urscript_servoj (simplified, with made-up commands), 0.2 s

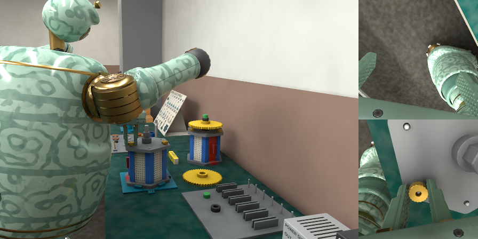R joints 118 12 -108 114 124 -84 71, 375 -6 180, 0 -1 -100, 79 -62 1, 24. L joints 149 80 -117 118 156 -134 87, 381 398 323, 0 1 -100, 0 -100 -1, 110. Torso joints 269. Base. Camera -399 -734 487, 82 54 -20, 55 -83 1
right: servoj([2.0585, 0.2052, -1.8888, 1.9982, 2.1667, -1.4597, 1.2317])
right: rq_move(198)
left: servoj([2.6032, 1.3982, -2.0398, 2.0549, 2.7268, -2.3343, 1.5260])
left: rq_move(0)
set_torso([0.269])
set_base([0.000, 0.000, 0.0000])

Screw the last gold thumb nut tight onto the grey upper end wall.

right: servoj([2.1401, 0.1787, -1.9612, 1.9934, 2.1956, -1.3570, 1.6631])
right: rq_move(254)
left: servoj([2.6093, 1.3974, -2.0392, 2.0523, 2.7348, -2.3412, 1.5297])
set_torso([0.267])
